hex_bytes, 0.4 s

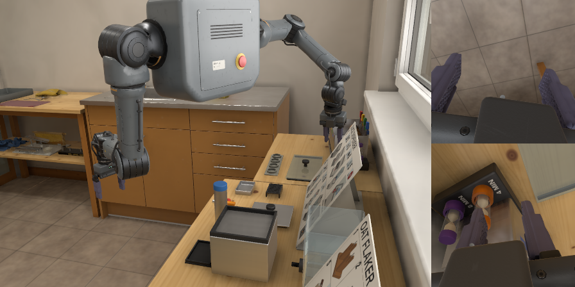R 469 481 1461, 13 97 21, -85 0 52, 43. L -442 626 1343, 0 100 0, 68 0 74, 94. Base. Camera 613, -1 31 95, 100 4 0

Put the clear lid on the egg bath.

A44B72839887838A1A790800800800800800800000800800800
